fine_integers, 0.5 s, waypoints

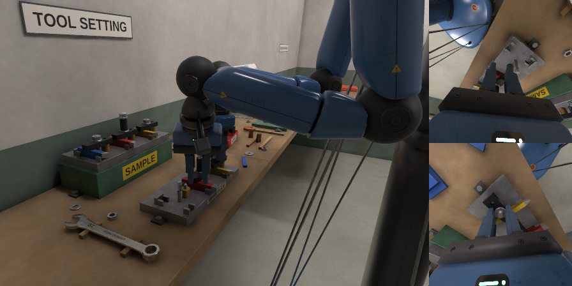R 371 29 75, 0 0 -100, -87 50 0, 24. L 322 227 100, 9 -19 -98, 91 41 0, 22. Base. Camera 46 718 375, 41 -85 -33, -90 -44 3
37057,2929,7461,15711,-27184,27,2424,32229,22675,9969,16013,24879,-1684,2199,0,0,0

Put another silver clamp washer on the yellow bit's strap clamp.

36972,2960,7104,15711,-27190,25,3924,32224,22677,9965,16012,24880,-1686,2199,0,-7,0
